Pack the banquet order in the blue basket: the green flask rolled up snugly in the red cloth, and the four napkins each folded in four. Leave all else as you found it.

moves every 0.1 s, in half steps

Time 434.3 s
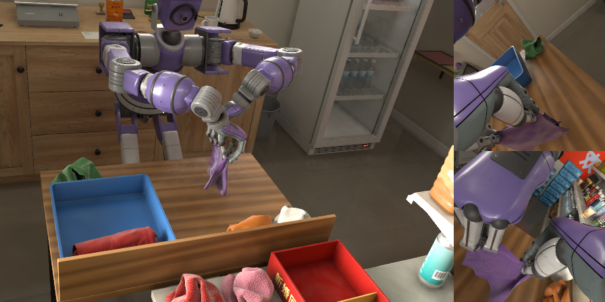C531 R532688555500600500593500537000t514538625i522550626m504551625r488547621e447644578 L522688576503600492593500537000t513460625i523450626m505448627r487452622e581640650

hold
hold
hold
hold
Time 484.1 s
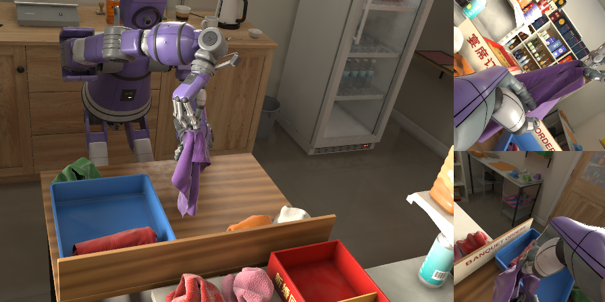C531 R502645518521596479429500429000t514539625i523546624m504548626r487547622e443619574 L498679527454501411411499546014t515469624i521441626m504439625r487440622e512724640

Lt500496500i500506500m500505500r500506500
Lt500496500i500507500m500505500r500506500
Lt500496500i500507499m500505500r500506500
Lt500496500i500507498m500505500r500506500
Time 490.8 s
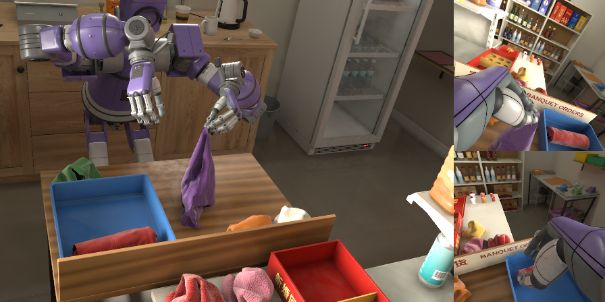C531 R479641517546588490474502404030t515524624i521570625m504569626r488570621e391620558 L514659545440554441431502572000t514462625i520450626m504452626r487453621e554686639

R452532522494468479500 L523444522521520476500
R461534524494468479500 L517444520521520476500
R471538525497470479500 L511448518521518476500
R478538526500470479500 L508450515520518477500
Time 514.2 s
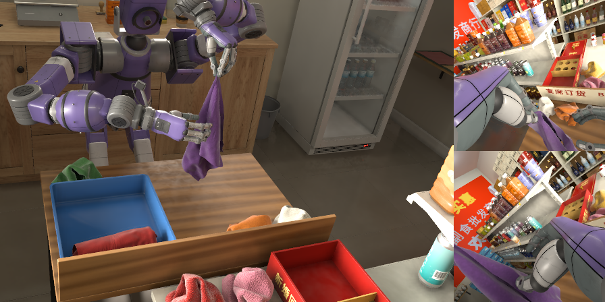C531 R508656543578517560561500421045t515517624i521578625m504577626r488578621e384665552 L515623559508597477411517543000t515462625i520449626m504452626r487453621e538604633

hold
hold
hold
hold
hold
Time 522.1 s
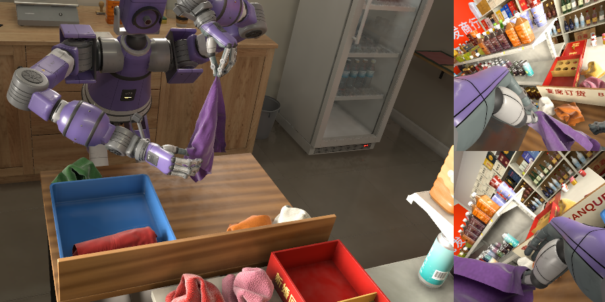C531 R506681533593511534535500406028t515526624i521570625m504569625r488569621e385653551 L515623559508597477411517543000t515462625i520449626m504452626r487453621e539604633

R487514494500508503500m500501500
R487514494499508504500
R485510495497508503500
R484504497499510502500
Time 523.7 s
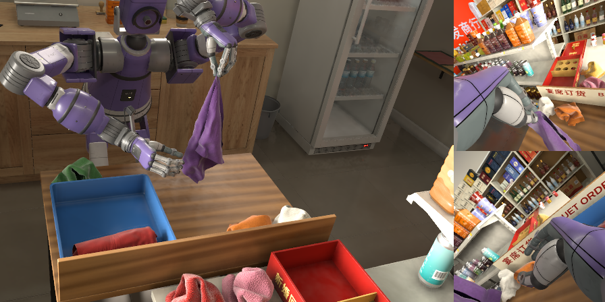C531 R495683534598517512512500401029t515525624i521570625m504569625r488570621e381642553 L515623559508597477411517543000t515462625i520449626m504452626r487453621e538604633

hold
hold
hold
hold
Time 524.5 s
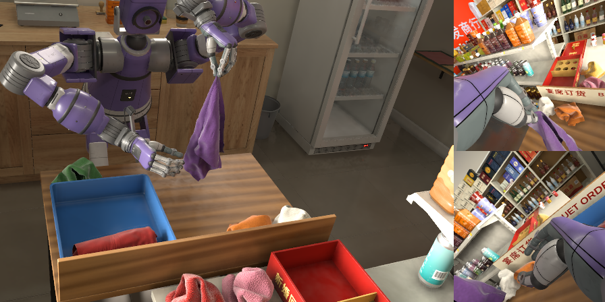C531 R495683534598517512512500401029t515525624i521570625m504569625r488570621e381642553 L515623559508597477411517543000t515462625i520449626m504452626r487453621e539604633

hold
hold
hold
hold
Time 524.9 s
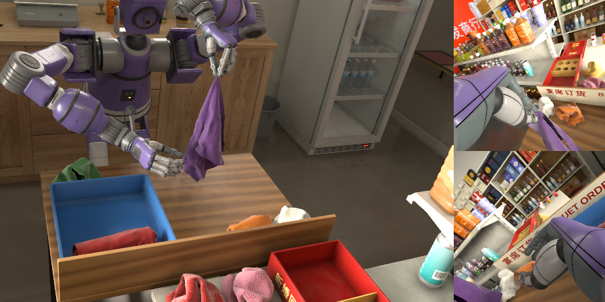C531 R495683534598517512512500401029t515525624i521570625m504569625r488570621e381642553 L515623559508597477411517543000t515462625i520449626m504452626r487453621e539604633

hold
hold
hold
hold
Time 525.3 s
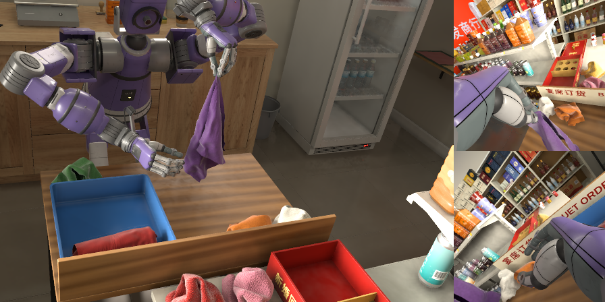C531 R495683534598517512512500401029t515525624i521570625m504569625r488570621e381642553 L515623559508597477411517543000t515462625i520449626m504452626r487453621e539604633

hold
hold
hold
hold
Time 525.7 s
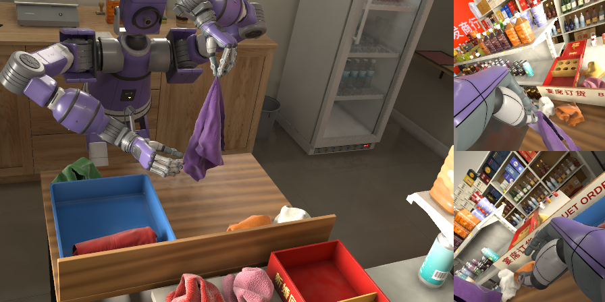C531 R495683534598517512512500401029t515525624i521570625m504569625r488570621e381642553 L515623559508597477411517543000t515462625i520449626m504452626r487453621e539604633

hold
hold
hold
hold
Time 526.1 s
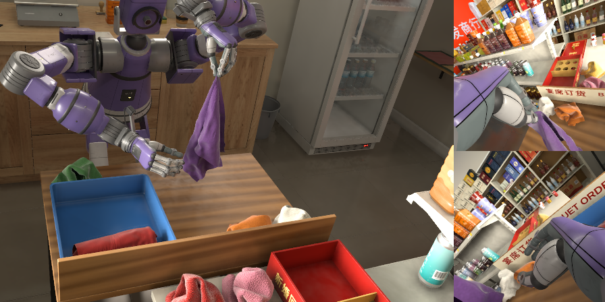C531 R495683534598517512512500401029t515525624i521570625m504569625r488570621e381642553 L515623559508597477411517543000t515462625i520449626m504452626r487453621e538604633

hold
hold
hold
hold
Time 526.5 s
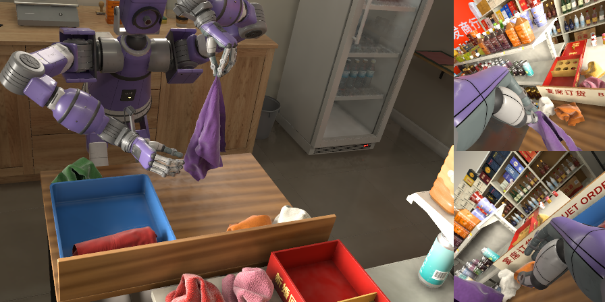C531 R495683534598517512512500401029t515525624i521570625m504569625r488570621e381642553 L515623559508597477411517543000t515462625i520449626m504452626r487453621e538604633

hold
hold
hold
hold
hold
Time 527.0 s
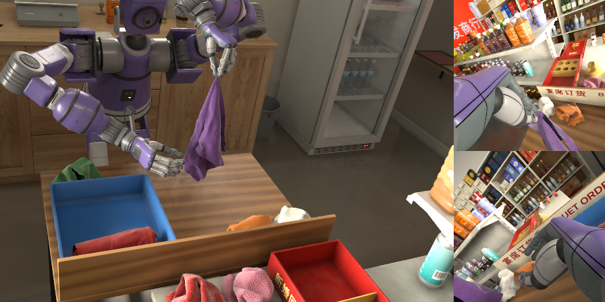C531 R495683534598517512512500401029t515525624i521570625m504569625r488570621e381642553 L515623559508597477411517543000t515462625i520449626m504452626r487453621e539604633

hold
hold
hold
hold
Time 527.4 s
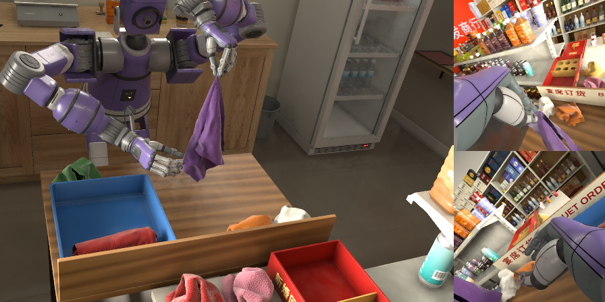C531 R495683534598517512512500401029t515525624i521570625m504569625r488570621e381642553 L515623559508597477411517543000t515462625i520449626m504452626r487453621e539604633

hold
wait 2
R501478508500490500500t500494500i500505500m500506500r500505500
R503456515500480500500t500493500i500507500m500507500r500507500
R504446517500476500500t500494500
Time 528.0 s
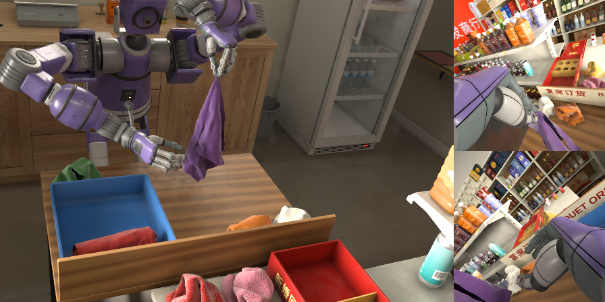C531 R495678536596517520521500402040t515519624i521575625m504575625r488576622e379640554 L515623559508597477411517543000t515462625i520449626m504452626r487453621e539604633

R507452517500476500500
R510458516500474500500
R511464515500476500500
R512470516500476500500
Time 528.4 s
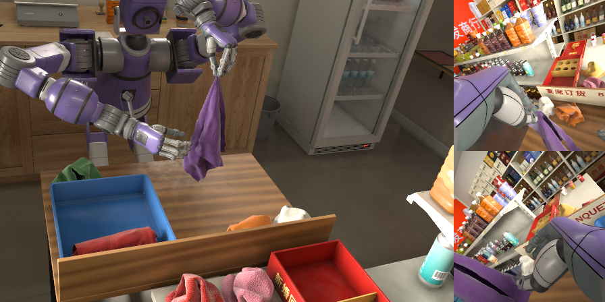C531 R497669540591517537537500407043t515518624i521577625m504576625r488577622e375639555 L515623559508597477411517543000t515462625i520449626m504452626r487453621e539604633

R515476516500476500500
R515482516500482500500
R518486516500488500500
R523488520498490499500
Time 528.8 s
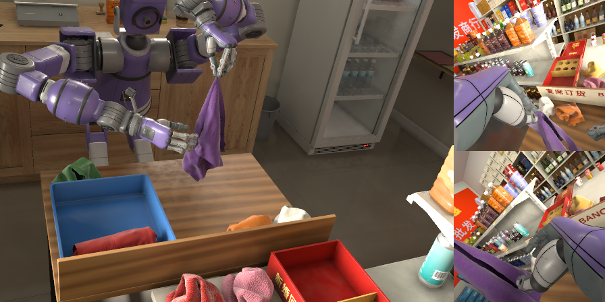C531 R501665544586517548549500413043t515518624i521577625m504576625r488577622e375643554 L515623559508597477411517543000t515462625i520449626m504452626r487453621e539604633

R527492518498492499500
R528494516500492500500
R529496515500494500500
R531500513
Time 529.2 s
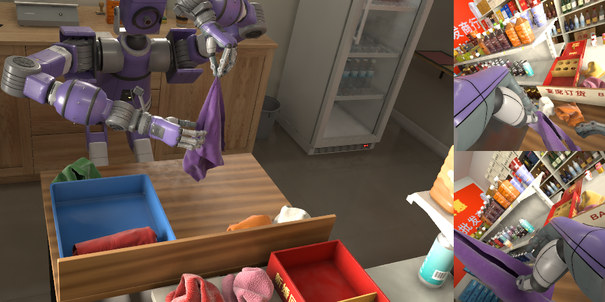C531 R506664547584517552553500415043t515518624i521577625m504576625r488577622e380644553 L515623559508597477411517543000t515462625i520449626m504452626r487453621e538604633

R535500515
R537500516
R535500515
R526500509
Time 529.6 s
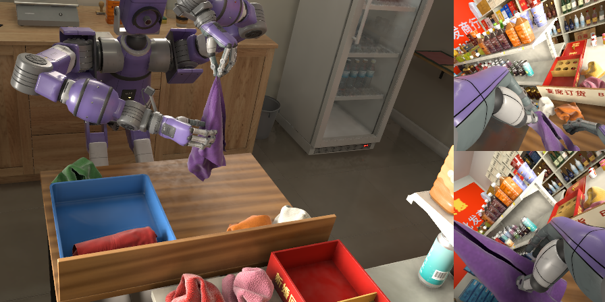C531 R513665550584517552553500415043t515518624i521577625m504576625r488577622e388641552 L515623559508597477411517543000t515462625i520449626m504452626r487453621e538604633

R517500504
R511500499500502500500
R507502492500504500500
R507506485500504500500
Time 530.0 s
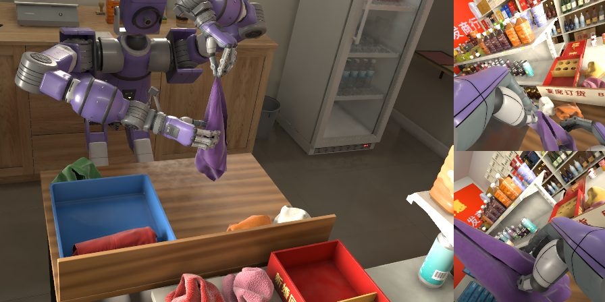C531 R516665550585517551551500414043t515518624i521577625m504576625r488577622e391639552 L515623559508597477411517543000t515462625i520449626m504452626r487453621e538604633

R507508482500504500500
R506506487
hold
R500500500
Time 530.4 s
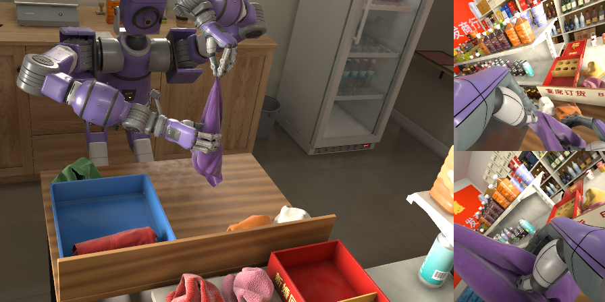C531 R517666548585517549550500414043t515518624i521577625m504576625r488577622e392641551 L515623559508597477411517543000t515462625i520449626m504452626r487453621e538604633

hold
hold
hold
hold
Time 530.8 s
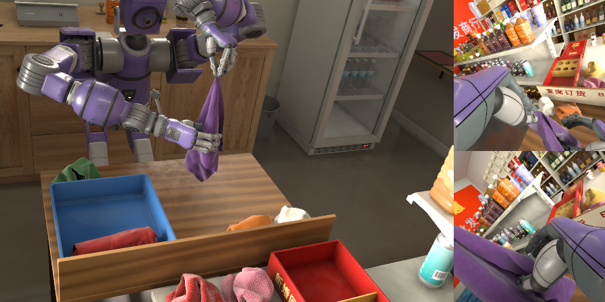C531 R517666548585517549550500414043t515518624i521577625m504576625r488577622e392640551 L515623559508597477411517543000t515462625i520449626m504452626r487453621e539604633

hold
hold
hold
hold
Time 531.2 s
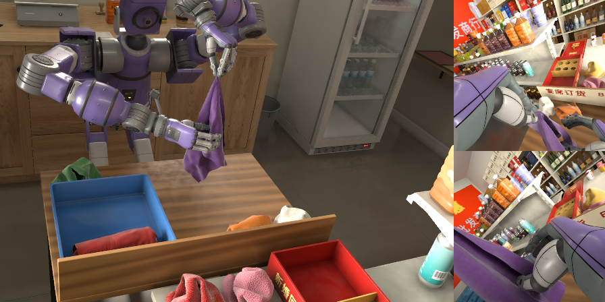C531 R517666548585517549550500414043t515518624i521577625m504576625r488577622e392640551 L515623559508597477411517543000t515462625i520449626m504452626r487453621e539604633

hold
hold
hold
hold
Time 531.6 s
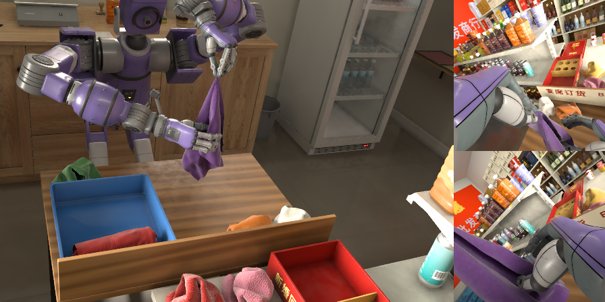C531 R517666548585517549550500414043t515518624i521577625m504576625r488577622e392640551 L515623559508597477411517543000t515462625i520449626m504452626r487453621e539604633

hold
hold
hold
hold
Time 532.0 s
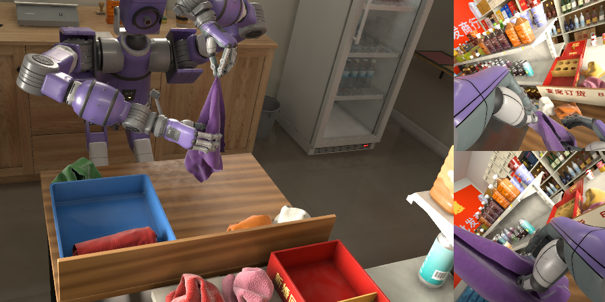C531 R517666548585517549550500414043t515518624i521577625m504576625r488577622e392640551 L515623559508597477411517543000t515462625i520449626m504452626r487453621e539604633

hold
hold
R498500499
R485500493
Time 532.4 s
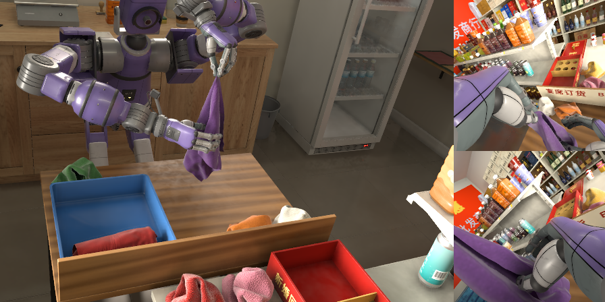C531 R517666548585517549550500414043t515518624i521577625m504576625r488577622e392640551 L515623559508597477411517543000t515462625i520449626m504452626r487453621e539604633

R469502487
R462502483
R466504484
R471504485
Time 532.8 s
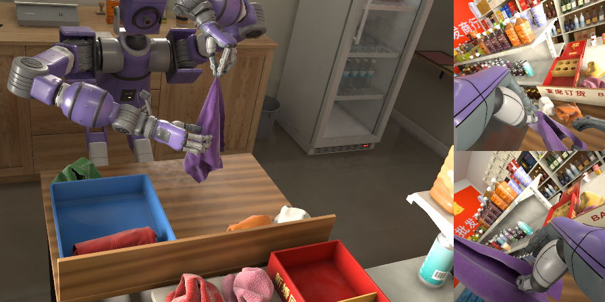C531 R509666544585517549550500413043t515518624i521577625m504576625r488577622e385644552 L515623559508597477411517543000t515462625i520449626m504452626r487453621e539604633

R474508488
R478512489
R481520489501498498500
R484534488503496497500
